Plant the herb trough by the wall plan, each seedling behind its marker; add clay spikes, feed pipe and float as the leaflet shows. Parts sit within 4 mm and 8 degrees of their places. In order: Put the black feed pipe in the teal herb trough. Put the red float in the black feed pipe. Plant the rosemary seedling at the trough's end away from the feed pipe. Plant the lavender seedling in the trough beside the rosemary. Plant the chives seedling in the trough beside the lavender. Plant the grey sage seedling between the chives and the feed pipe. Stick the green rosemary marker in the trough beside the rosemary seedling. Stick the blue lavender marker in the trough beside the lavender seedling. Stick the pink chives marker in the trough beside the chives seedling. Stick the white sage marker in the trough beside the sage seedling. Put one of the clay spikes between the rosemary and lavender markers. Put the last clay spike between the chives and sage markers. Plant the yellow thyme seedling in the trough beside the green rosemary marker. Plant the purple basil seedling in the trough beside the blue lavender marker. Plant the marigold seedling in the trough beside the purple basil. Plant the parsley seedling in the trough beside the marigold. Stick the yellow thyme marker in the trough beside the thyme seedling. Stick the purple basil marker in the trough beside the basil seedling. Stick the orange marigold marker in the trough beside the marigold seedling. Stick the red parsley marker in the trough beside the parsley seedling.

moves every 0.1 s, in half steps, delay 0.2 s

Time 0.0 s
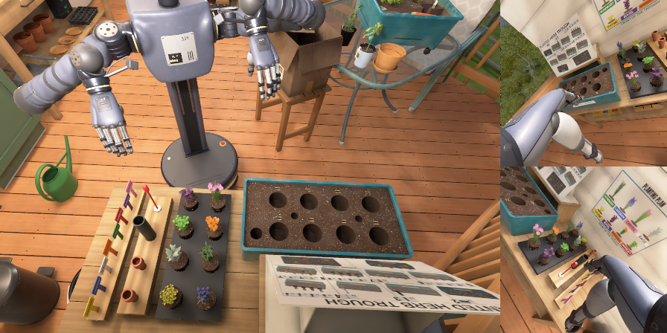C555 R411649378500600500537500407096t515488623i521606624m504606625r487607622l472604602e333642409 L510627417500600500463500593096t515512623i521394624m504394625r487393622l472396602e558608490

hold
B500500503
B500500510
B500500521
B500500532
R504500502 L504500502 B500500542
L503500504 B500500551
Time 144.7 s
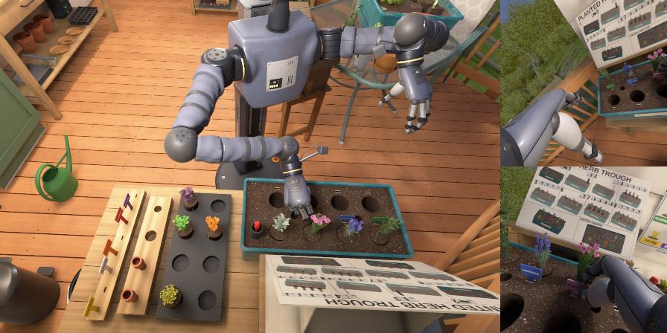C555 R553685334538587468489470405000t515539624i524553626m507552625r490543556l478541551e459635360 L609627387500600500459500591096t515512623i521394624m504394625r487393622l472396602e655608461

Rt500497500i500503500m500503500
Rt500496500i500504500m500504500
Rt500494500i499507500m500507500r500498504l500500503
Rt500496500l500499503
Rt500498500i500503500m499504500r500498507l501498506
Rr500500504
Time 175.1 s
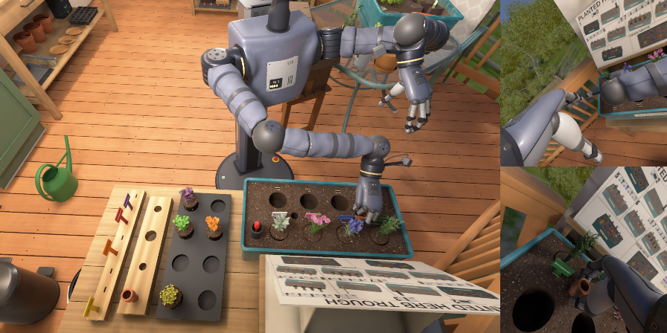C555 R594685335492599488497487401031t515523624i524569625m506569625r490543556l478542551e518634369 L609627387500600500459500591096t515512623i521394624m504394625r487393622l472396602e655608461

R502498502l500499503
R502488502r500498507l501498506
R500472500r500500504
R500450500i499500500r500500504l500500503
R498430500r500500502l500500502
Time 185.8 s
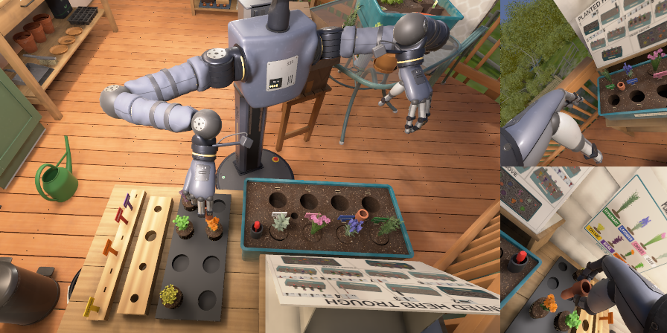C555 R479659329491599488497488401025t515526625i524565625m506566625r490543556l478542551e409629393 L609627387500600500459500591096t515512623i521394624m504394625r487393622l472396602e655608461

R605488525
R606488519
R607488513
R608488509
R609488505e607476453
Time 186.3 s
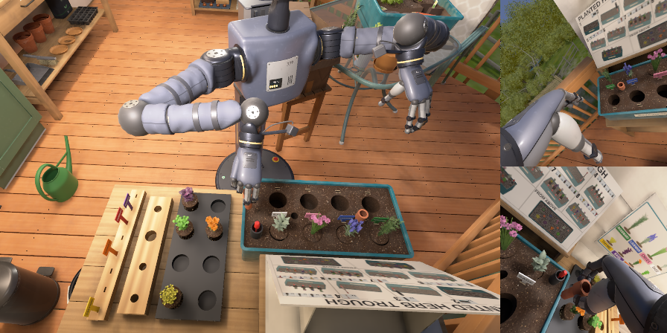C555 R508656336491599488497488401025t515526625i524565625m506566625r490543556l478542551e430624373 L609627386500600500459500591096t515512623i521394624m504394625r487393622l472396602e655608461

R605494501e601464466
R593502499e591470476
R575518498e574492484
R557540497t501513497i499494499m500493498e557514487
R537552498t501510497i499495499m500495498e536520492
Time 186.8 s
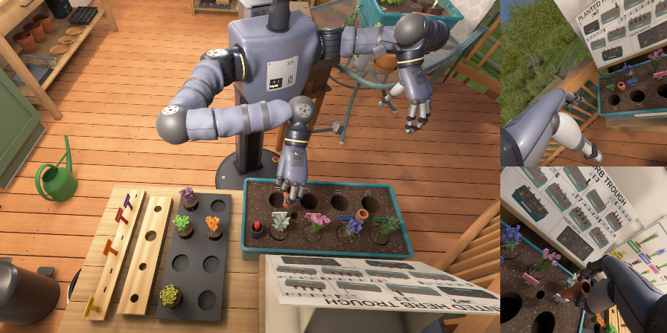C555 R533654337491599489497488401025t515526625i524565625m506566625r490543556l478542551e458617361 L609627387500600500459500591096t515512623i521394624m504394625r487393622l472396602e655608461

R518554499
R508546501
R504530501
R500518502
R500506500
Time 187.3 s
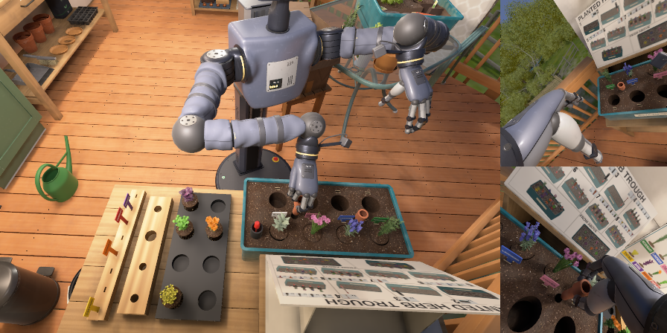C555 R543668336491599489497488401025t515525624i524565625m507566625r490543556l478542551e467622359 L609627386500600500459500591096t515512623i521394624m504394625r487393622l472396602e655608461

hold
hold
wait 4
R498500502
hold
hold
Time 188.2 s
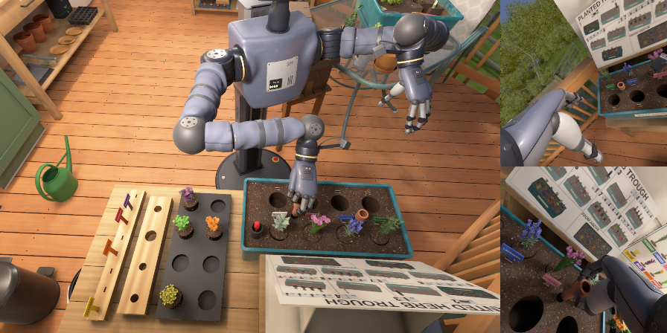C555 R543669336491599488498488401025t515525624i524565625m507566625r490543556l478542551e467624359 L609627387500600500459500591096t515512623i521394624m504394625r487393622l472396602e655608461

hold
R500506500
R498512498500502502500
R498520498
R500526500
R500536502
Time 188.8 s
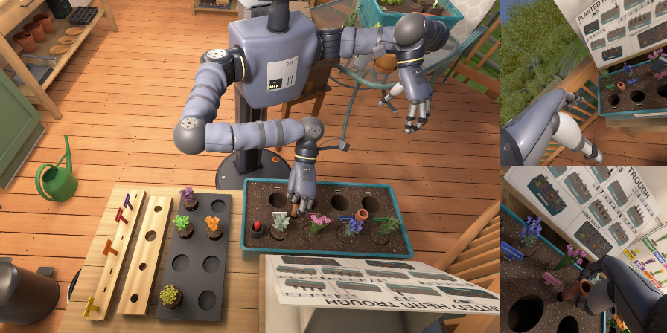C555 R542671336491599488497488401025t515525624i524565625m507566625r490543556l478542551e467624359 L609627387500600500459500591096t515512623i521394624m504394625r487393622l472396602e655608461

R500542502
R500544500
R500540500e502516498
R500530500e502508498
R500518500
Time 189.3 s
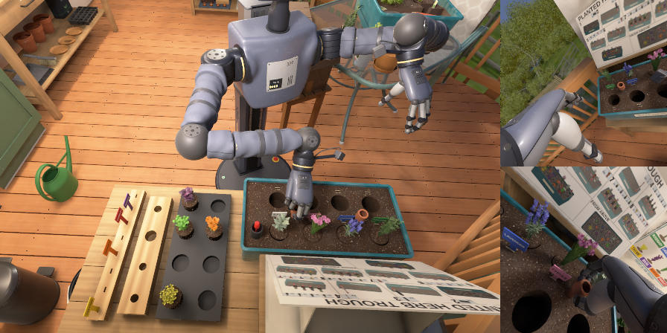C555 R543681336490599488497488401025t515525624i524565625m507566625r490543556l478542551e467630358 L609627387500600500459500591096t515512623i521394624m504394625r487393622l472396602e655608461

R500508500
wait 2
Rt501506499i500498499m500497499
Rt500501500i500499500m500499500
Rt500498500i500502500m500502500
Rt500497500i500503500m500503500
Rt500496500i500504500m500504500
Rt500496500i500506500m500505500r500499502l500499501
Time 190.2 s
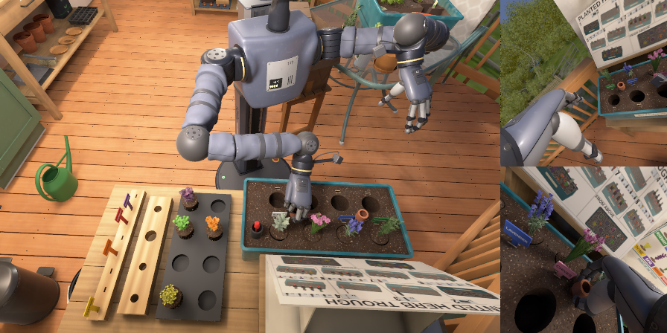C555 R543685336491599488497488401029t515523624i524566625m507567626r490543556l478542551e468631358 L609627387500600500459500591096t515512623i521394624m504394625r487393622l472396602e655608461

Rt500499500r500500504l500499503
Rr500499504l500499503
R500494500r500497504l501498506
R500482500r500497504l501500503
R500464500r500499504l500500503
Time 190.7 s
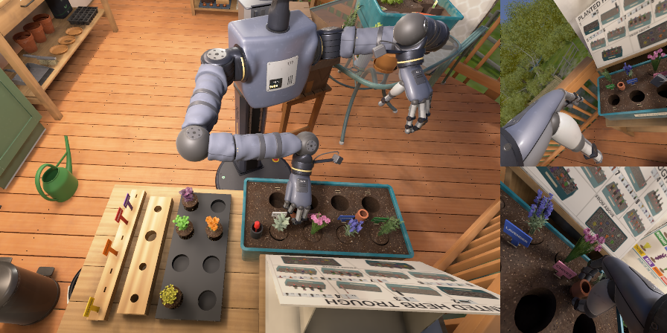C555 R543685336490599488497488401037t515520624i524573625m507573626r490542560l478540554e468631358 L609627387500600500459500591096t515512623i521394624m504394625r487393622l472396602e655608461

R500444502r500501503l500500502
R498428500r500500502l501499503
R492420497500498500500r500500502l501500501e491456505
R484422489l501500501
R470434483502498500500
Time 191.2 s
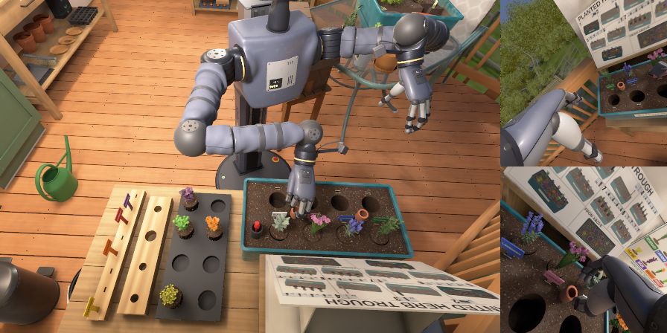C555 R542671336491599488497488401037t515521624i524573625m507573626r490540565l479539559e467626359 L609627387500600500459500591096t515512623i521394624m504394625r487393622l472396602e655608461

R454454472504496499500
R438476459502494498500
R425496453502494498500
R415512448502494498500e412512528
R410522445505494497500e411518534
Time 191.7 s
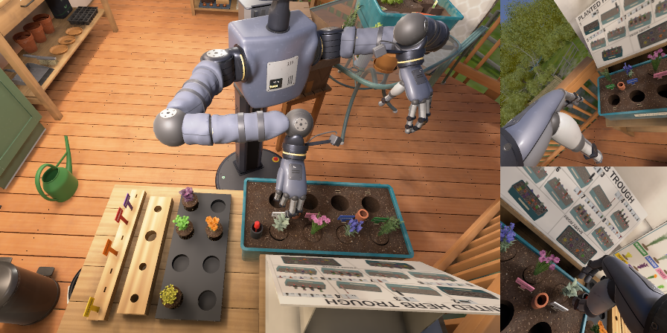C555 R531658329492599490501490401037t515521624i524573625m507573626r490540566l479539560e455620361 L609627387500600500459500591096t515512623i521394624m504394625r487393622l472396602e655608461

R408526443505494497500e415520539
R408526443502494498500e427520539
R408524444502494498500e437518538
R408524444503492496500e445516538
R410524443503492496500e451512537
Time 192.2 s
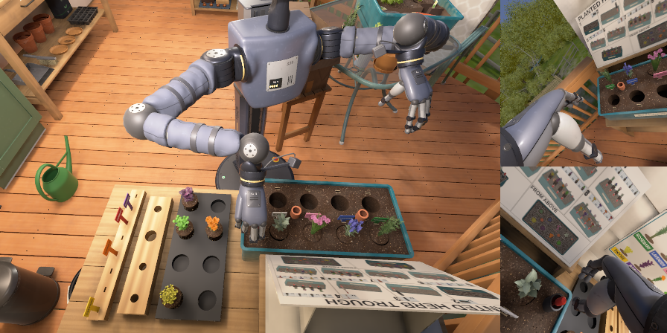C555 R506665313494600493507493400037t515521624i524573625m507573626r490540566l479539560e433625371 L609627387500600500459500591096t515512623i521394624m504394625r487393622l472396602e655608461

R410524443502494498500
R408524443502494498500
R408526444503494496500
R408526444503494496500
R410526445502494498500
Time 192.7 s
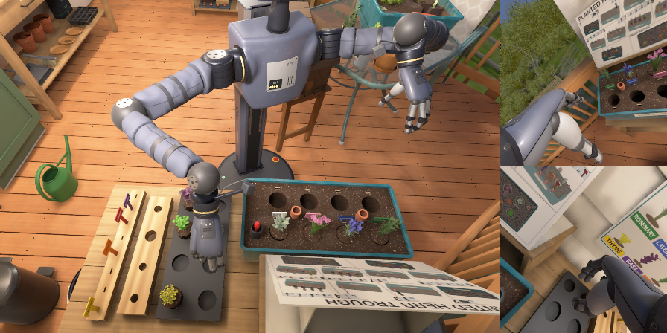C555 R481672298497600496513497401037t515521624i524573625m507573626r490540566l479539560e421628379 L609627387500600500459500591096t515512623i521394624m504394625r487393622l472396602e654608461

R410528443502494498500
R417534448502494498500e505506495
R428542456502494498500e510504489
R447548467
R465548478500498500500
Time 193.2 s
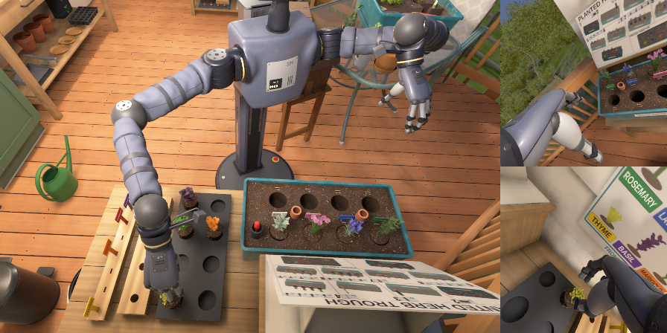C555 R457680283500600500519500402037t515521624i524573625m507573626r490540566l479539560e420631381 L609627386500600500459500591096t515512623i521394624m504394625r487393622l472396602e655608461

R484542489
R495528495
R500516500
hold
R500500500
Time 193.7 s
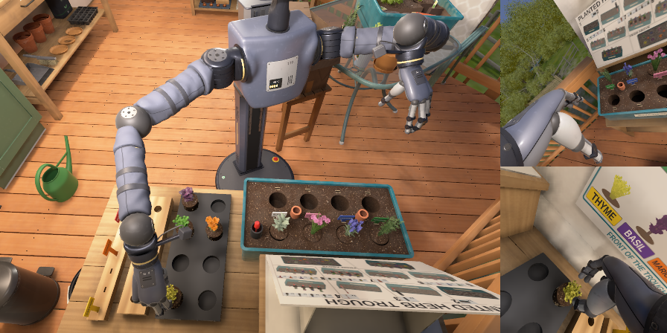C555 R450691279500600500521500402037t515521624i524573625m507573626r490540566l479539560e422634378 L609627386500600500459500591096t515512623i521394624m504394625r487393622l472396602e655608461

hold
hold
R500500502
hold
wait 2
R498508500t500492500i500508500m500508500
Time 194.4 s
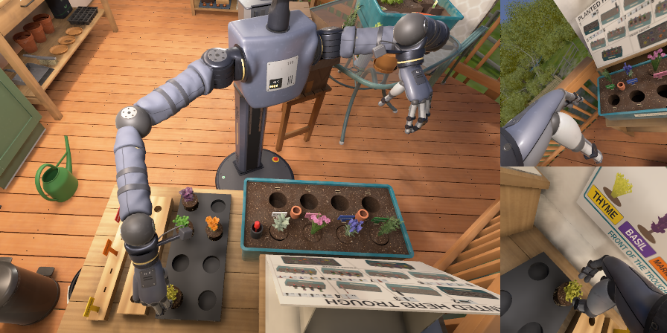C555 R450691279500600500521500402037t515521624i524573625m507573626r490540566l479539560e422634379 L609627386500600500459500591096t515512623i521394624m504394625r487393622l472396602e655608461

R498518498500498500500i500509500m500509500
R500534498i500507500
R500546500
R500548500
R500540500
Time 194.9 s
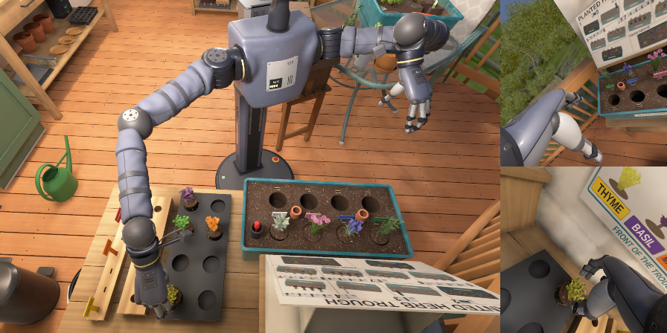C555 R450697279500600500521500402053t515513624i524581625m507581626r490540566l479539560e423636378 L609627387500600500459500591096t515512623i521394624m504394625r487393622l472396602e655608461

R500528500
R500516500
R500508502
hold
R500500500
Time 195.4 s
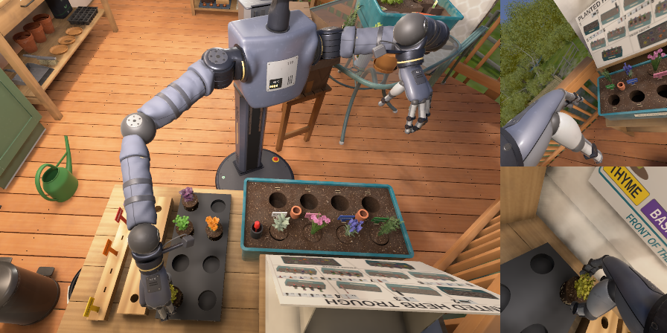C555 R450705279500600500521500402054t515513624i524581625m507582626r490540566l479539560e424639377 L609627386500600500459500591096t515512623i521394624m504394625r487393622l472396602e655608461

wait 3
Rt500506500i500495500m500495500
hold
Ri500495500m500494500
Rt500504500i500495500m500494500
Rt499504500i500495500m500494500
